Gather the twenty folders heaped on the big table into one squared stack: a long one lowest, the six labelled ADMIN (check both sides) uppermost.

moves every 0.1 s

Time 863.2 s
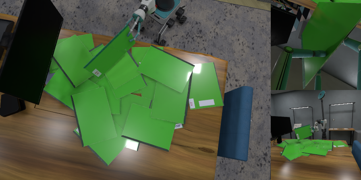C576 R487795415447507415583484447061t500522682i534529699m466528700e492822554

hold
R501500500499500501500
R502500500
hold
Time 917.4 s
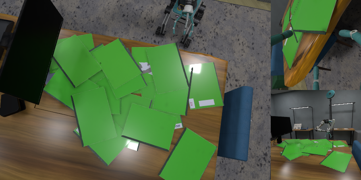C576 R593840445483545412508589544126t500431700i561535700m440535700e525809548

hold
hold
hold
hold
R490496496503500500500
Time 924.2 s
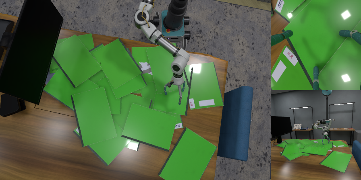C576 R575845327510588454481547586126t500431700i561535700m440535700e514778435

R496501520m499500499
R495500525501500500500i499501500m499500500
R494499531
R494498536
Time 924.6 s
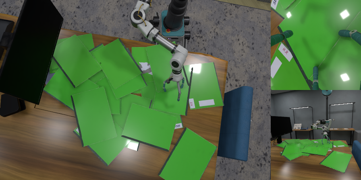C576 R574845334510588454481547586126t500431700i560534700m440534699e507779438

R493498539500500501500e470498516
R493498538m500501500e472497516
R495497530
R497492521500500500500
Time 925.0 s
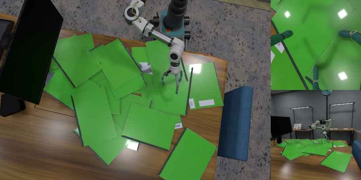C576 R571844346510588454481547586126t500431700i560535700m440534699e498779443

R502482516498499499500
R509475518495497498500
R523482530488491496500
R537494543481485494500
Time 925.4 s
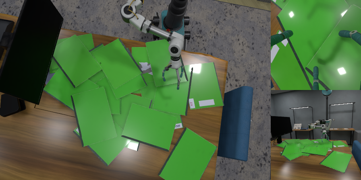C576 R574838352513585449479552582126t500431700i560535700m440535699e493778447

R547506552476480491500
R551509555474478489500
R551511555474478487500
R549510552476479486500
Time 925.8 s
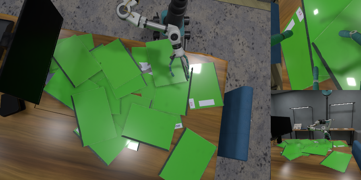C576 R591839368535566433470575558126t500431700i560535700m440535699e485791458

R541509544480483488500
R531507533485487490500
R519505520491492494500
R509504510
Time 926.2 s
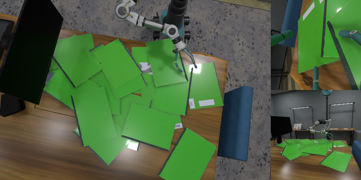C576 R603840380553547430471588538126t500431700i560535700m440535699e483803469

hold
hold
hold
B499500499
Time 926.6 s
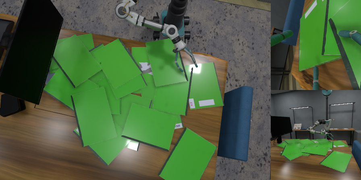C576 R604840381555546430472589536126t500431700i560535700m440535699e483804470

B493500492
B482500480
B468500466
B457500453
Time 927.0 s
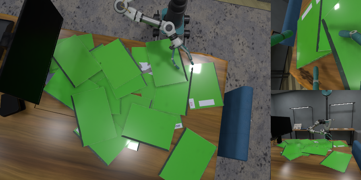C576 R595840388550546427474589538126t500431700i560535700m440535699e479804484

B448501442
B442502435
B438502432
B439502433
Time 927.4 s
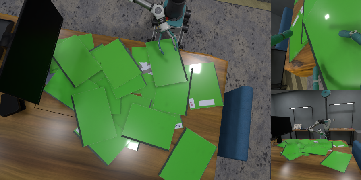C576 R568840416536546419482589542126t500431700i560535700m440535699e473804533

B442502436
R502501499500500500500 B449502443
B457501453
B468501465
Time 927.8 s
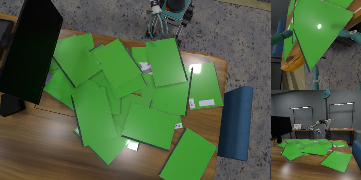C576 R549840447521546414489589544126t500431700i560535700m440535699e476804577

B481500478
hold
hold
hold
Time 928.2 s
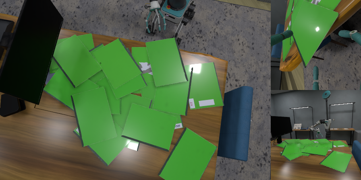C576 R546840453518546413491589545126t500431700i560535700m440535699e478804587

hold
hold
hold
hold
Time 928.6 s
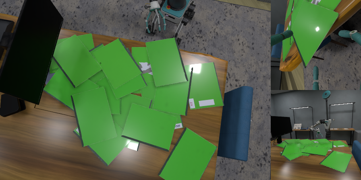C576 R546840453518546413491589545126t500431700i560535700m440535699e477804587

R513501496t500501500i499499500m502499500
R526502492499500500500t500506500i494496500m506496500
R538509488497501500500t500512500i490494500m511494500
R541518487494501499500t500512500i490494500m511494500
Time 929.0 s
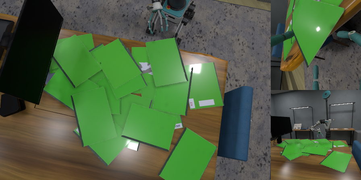C576 R552840451518545412491589544113t500437700i554531699m446531699e481808582

R531530490490501498500t500512500i490494500m511494500
R519536493487500498500t500512500i490494500m511494500
R509535493488500498500t500512500i490494500m511494500
R506528489491500499500t500512500i490494500m510494500
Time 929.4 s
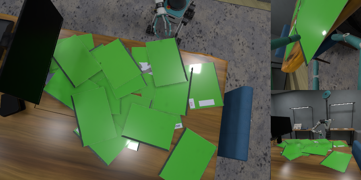C576 R560850447518533407494594533082t500453700i542524699m460524699e492823585

R506517483t500504500i495497500m505497500
R506508479t500515497i481489496m519489496
R505502477t500502500i497498500m502499500
R505500477t500511498i488493498m512493498
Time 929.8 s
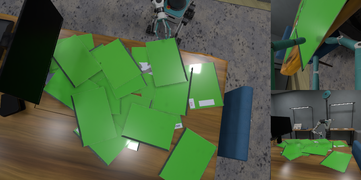C576 R562854440518529406494596529050t500466698i527515697m474515697e498828582

R505498480t500495501i507504502m492504502
R504495485
R503492491
R502491496
